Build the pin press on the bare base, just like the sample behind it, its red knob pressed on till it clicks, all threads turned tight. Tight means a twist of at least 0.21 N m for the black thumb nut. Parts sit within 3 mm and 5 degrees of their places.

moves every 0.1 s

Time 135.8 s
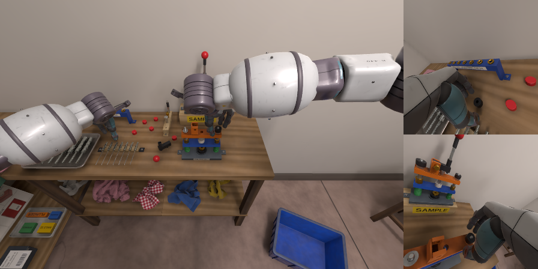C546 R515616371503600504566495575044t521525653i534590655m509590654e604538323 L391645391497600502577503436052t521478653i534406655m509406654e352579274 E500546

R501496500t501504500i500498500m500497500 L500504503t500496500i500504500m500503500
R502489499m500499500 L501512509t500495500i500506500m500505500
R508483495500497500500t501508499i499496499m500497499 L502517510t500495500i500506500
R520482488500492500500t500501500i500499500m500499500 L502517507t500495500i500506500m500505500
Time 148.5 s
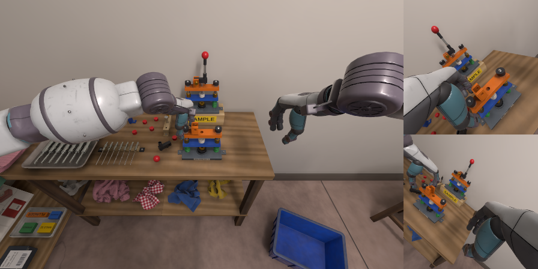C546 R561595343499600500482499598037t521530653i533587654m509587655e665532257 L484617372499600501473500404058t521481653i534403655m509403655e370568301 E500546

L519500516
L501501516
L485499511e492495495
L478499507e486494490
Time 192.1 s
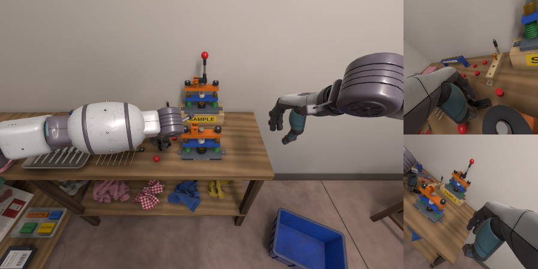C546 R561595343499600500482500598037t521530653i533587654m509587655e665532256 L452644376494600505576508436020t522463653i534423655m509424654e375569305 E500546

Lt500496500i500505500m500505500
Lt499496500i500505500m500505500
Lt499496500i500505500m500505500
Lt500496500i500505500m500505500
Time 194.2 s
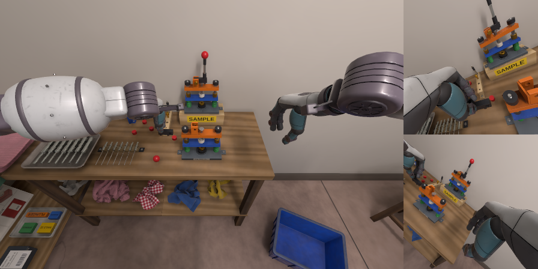C546 R561595343499600500482500598037t521530653i533587654m509587655e665532256 L457618376497600507519508402004t521456653i534431655m509433654e361551296 E500546

L509476501500527499500e484485484
L509478501500527499500e485486485
L509479501500527499500e488487487
L511480502499527499500e490488490
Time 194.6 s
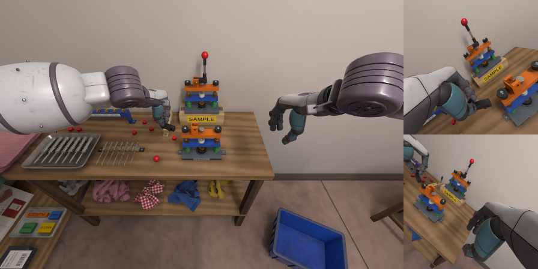C546 R561595343499600500482500598037t521530653i533587654m509587655e665532256 L461610377499600508482508402004t521456653i534431655m509433654e356546291 E500546

L512480502499527499500e493487493
L513482502499527499500e497488497
L513483502500527499500e498488498
L513483501500527499500
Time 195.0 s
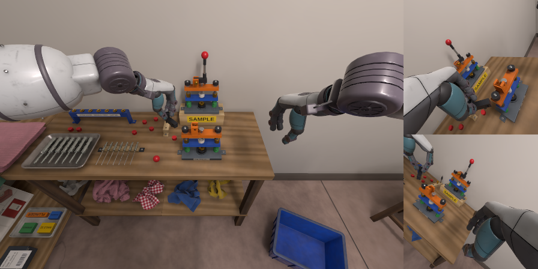C546 R561595343499600500482500598037t521530653i533587654m509587655e665532256 L466602378502600507447507415004t521456653i534431655m509433654e354541289 E500546

L514485501500527499500
L516486501499527499500
L518488501499527499500
L519489501499527500500
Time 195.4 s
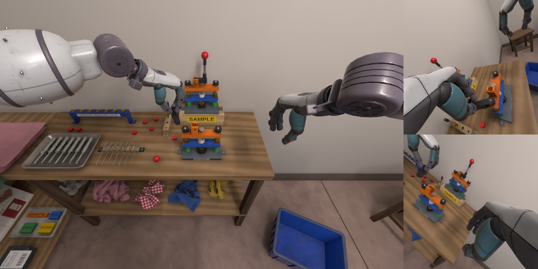C546 R561595343499600500482500598037t521530653i533587654m509587655e665532256 L473597378504600506420507441004t521456653i534431655m509433654e357539292 E500546

L519491500499527500500e515502517
Re500497500 L520492500499527500500e519504520
L521494499500527500500e521507521
L522494499500527500500e525508523
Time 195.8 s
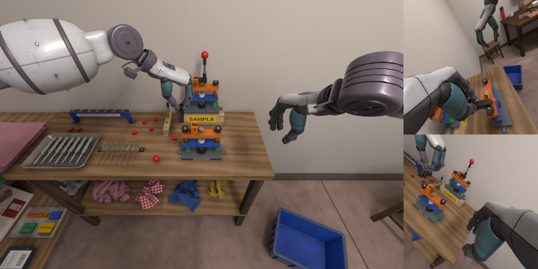C546 R561595343499600500482499598037t521530653i533587654m509587655e665531256 L481594377505600504403506475004t521456653i534431655m509433654e364540300 E500546

L521497499499527500500e527509524
L522496499499527500500e530508525
L523498498499527501500e532508525
L524496498500527501500e535505525
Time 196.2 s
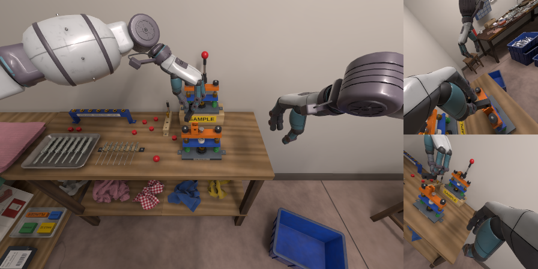C546 R561595343499600500482500598037t521530653i533587654m509587655e665531256 L490592377505600501401505512004t521456653i534431655m509433654e375543309 E500546

L524496498500527501500e536504524
L525496498500527500500e539503524
L526497497500527501500e542502524
L527500497500526501500e544501523
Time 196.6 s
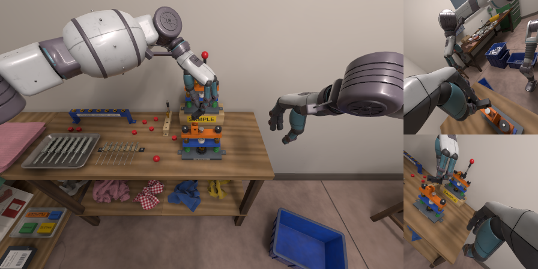C546 R561595343499600500482500598037t521530653i533587654m509587655e665531256 L499591376505600499410505544004t521456653i534431655m509433654e390545319 E500546

L526507497500526501500e545503521
L522516497500526501500e544507518
L516525498500526501500e541510515
L509531499500523501500e534512511
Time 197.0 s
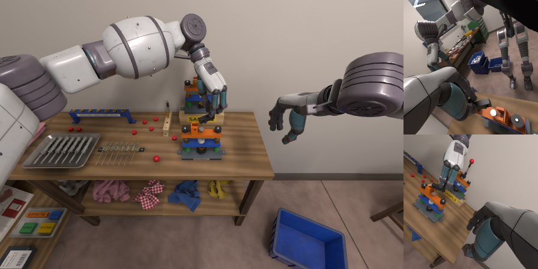C546 R561595343499600500482500598037t521530653i533587654m509587655e665531256 L508598374504600497436504576004t521456653i534431655m509433654e407548327 E500546

L504529500500517501500e524512507
L501520500500510501500e514508503
hold
hold
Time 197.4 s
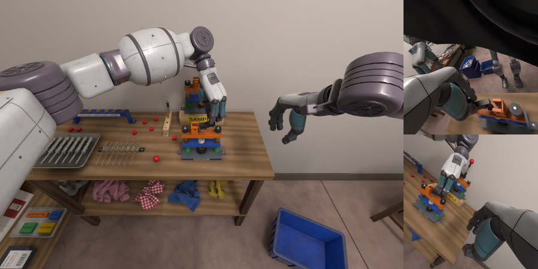C546 R561595343499600500482500598037t521530653i533587654m509587655e665531256 L509605374502600496446504584004t521456653i534431655m509433654e414552328 E500546

L500500499
hold
hold
L500500503497501501500
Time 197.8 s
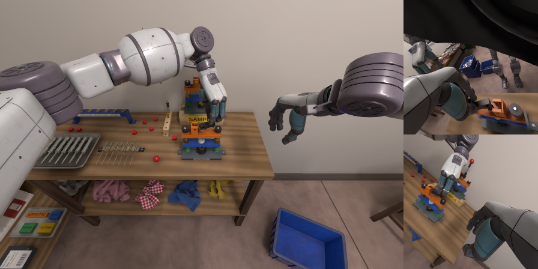C546 R561595343499600500482500598037t521530653i533587654m509587655e665531256 L509606374502600496445504584004t521456653i534431655m509433654e414552328 E500546

L500500504495502501500
L498501504495502501500
L495501503
L495500504i498509497m500505498
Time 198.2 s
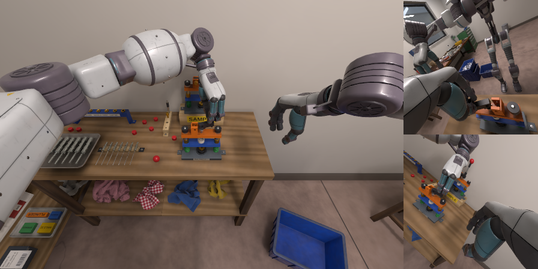C546 R561595343499600500482500598037t521530653i533587654m509587655e665531256 L507606375501600491447508584004t521456653i534431655m509433654e418552329 E500546

L496499504500501500500
L498499501500505500500
L499500498500510501500i498507497m499506497
L499500495500514501500
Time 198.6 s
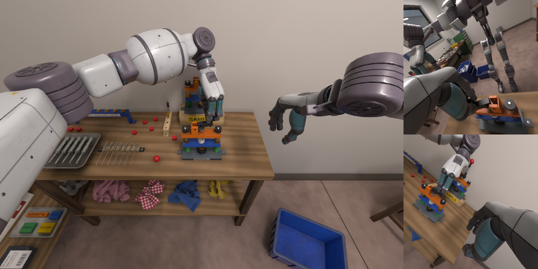C546 R561595343499600500482500598037t521530653i533587654m509587655e665531256 L507606376500600491453508588004t522456653i534431655m509433654e420552330 E500546

L498500493500516501500e511495503
L497500493500514500500e507494502
L496500494500512500500
L494499496500508500500
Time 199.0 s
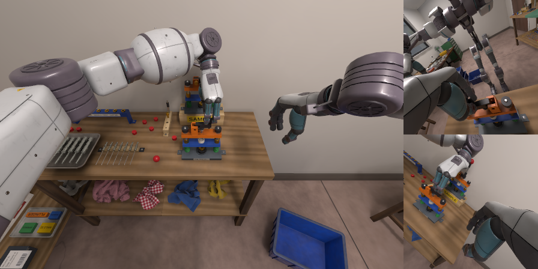C546 R561595343499600500482500598037t521530653i533587654m509587655e665531256 L505606373498600491473508596004t522456653i534431655m509433654e423551331 E500546

L493500496500506501500
L492502498
L493503499
L495506500
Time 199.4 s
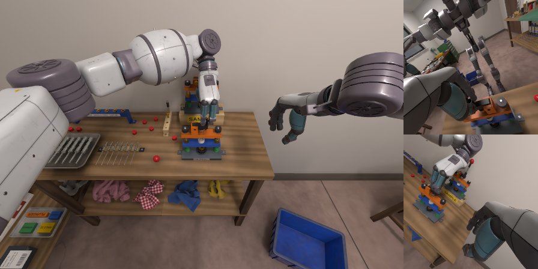C546 R561595343499600500482500598037t521530653i533587654m509587655e665531256 L502607372497600491476508597004t522456653i534431655m509433654e421551330 E500546

L498507500
L500506500
hold
hold
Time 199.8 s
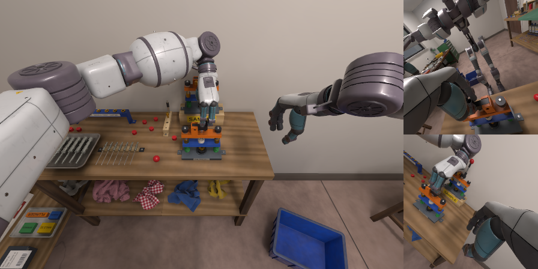C546 R561595343499600500482500598037t521530653i533587654m509587655e665531256 L502608372497600491476508597004t521456653i534431655m509433654e421552330 E500546

L500502500t500490497i499505498m500504498
Lt500497499i500502499m500501499
Lt500501500i500499500m500499500
hold
Lt500501500m500499500
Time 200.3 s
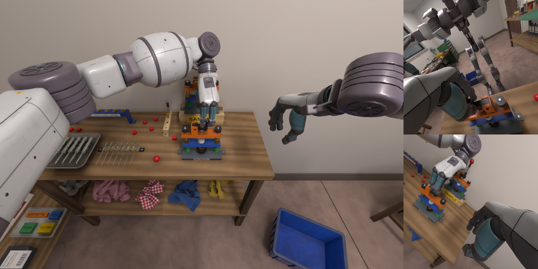C546 R561595343499600500482500598037t521530653i533587654m509587655e665531256 L502608372497600491476508597007t521458653i534429655m509432654e421552330 E500546

Lt500501500i500499500m500499500
Lt500503500i500497500m500497500
Lt500507500i500491500m500490501
Lt500510500i499488499m500484500
L500498500t500511500i499488500m500485500
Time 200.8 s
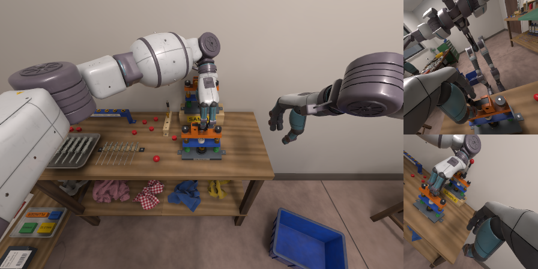C546 R561595343499600500482500598037t521530653i533587654m509587655e665531256 L502609372497600491476508597019t521463653i534423655m509425654e421552330 E500546

L500489500t500510500i500491500m500490500
L499480500t500505500e497488500
L494477503500498499500t500501500
L486481508500494499500
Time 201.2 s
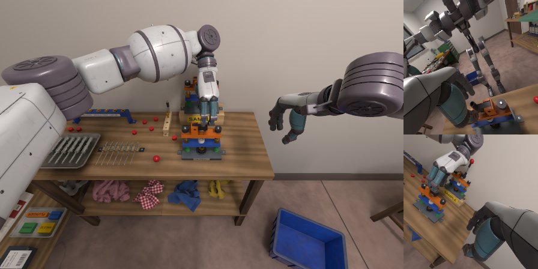C546 R561595343499600500482500598037t521530653i533587654m509587655e665531256 L501602372497600491475508596041t521473653i534412654m509412654e420549330 E500546

L470485517500487500500
L457487525501480500500e465492491
L451492530501475499500e460494488
L453499530501473499500e463498488
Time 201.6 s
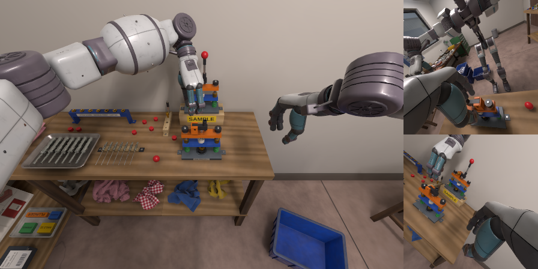C546 R561595343499600500482500598037t521530653i533587654m509587655e665531256 L487597381500600492452507587040t521472653i534412654m509412654e408546327 E500546

L461509530501473499500
L469518531501473499500
L476524531501473500500
L478526532501473500500
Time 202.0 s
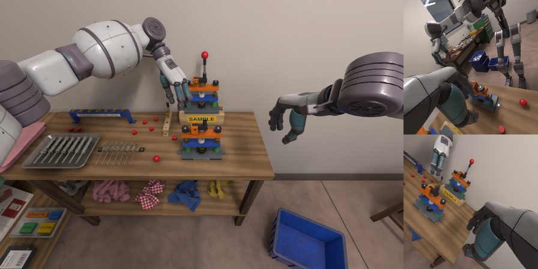C546 R561595343499600500482499598037t521530653i533587654m509587655e665531256 L474602392504600493426508567040t521472653i534412654m509412654e398550323 E500546

L480526532502473500500e485508492
L480527531502472500500
L480526532502472500500
L479528534502473500500
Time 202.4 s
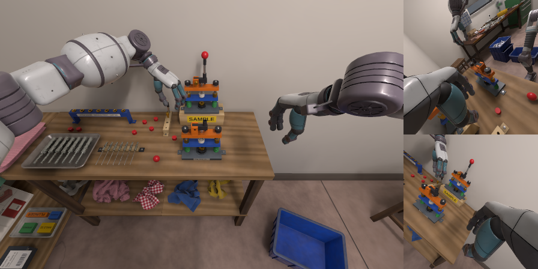C546 R561595343499600500482499598037t521530653i533587654m509587655e665531256 L464614407505600496405506529040t521472653i534412654m509412654e393554320 E500546

L479530537503473500500
L478533538503473500500e496512497
L478533538502476500500
L480532534502481501500
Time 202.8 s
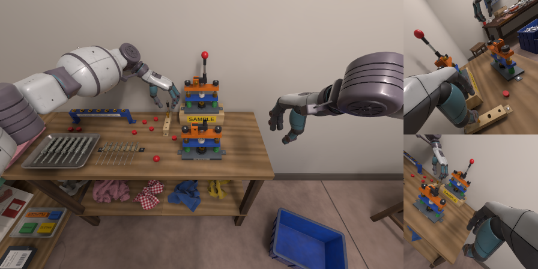C546 R561595343499600500482499598037t521530653i533587654m509587655e665531256 L456624420506600500400506497040t521472653i534412654m509412654e393559319 E500546

L488527523502488501500
L495520512502494501500
L500511504
hold
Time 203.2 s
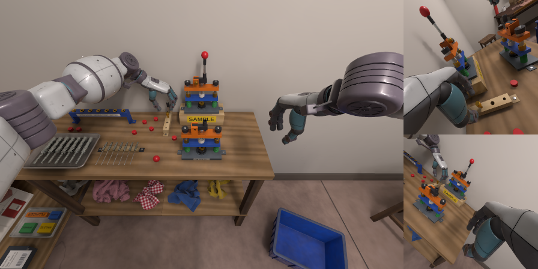C546 R561595343499600500482500598037t521530653i533587654m509587655e665531256 L451634428505600502402505482040t521472653i534412654m509412654e396563320 E500546

hold
hold
hold
L503508496t500497500i500503500m500503500
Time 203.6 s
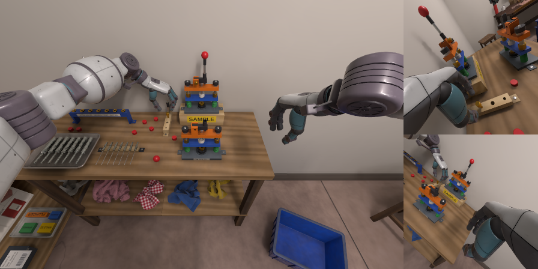C546 R561595343499600500482500598037t521530653i533587654m509587655e665531256 L451635428505600503402505482040t521472653i534412654m509412654e396563320 E500546

L505516492t500495500i500505500m500504500
L504519492m500504500
L501514497t500496500i500505500m500504500e500505499
L500508500500499499500t500497500i500505500m500504500e501501500
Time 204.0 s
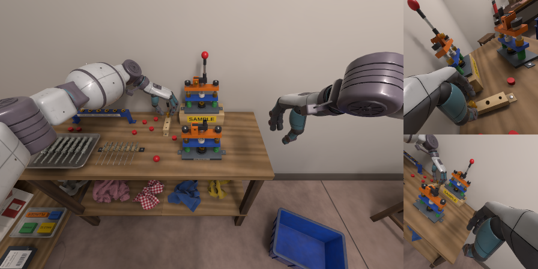C546 R561595343499600500482500598037t521530653i533587654m509587655e665531256 L452641426505600502402505482029t521467653i534419655m509417654e395566318 E500546

Lt500497500i500505500m500504500e500500500
L500500500500500500500t500497500i500505500m500504500
Lt500497500i500505500m500504500
Lt500497500i500505500m500504500
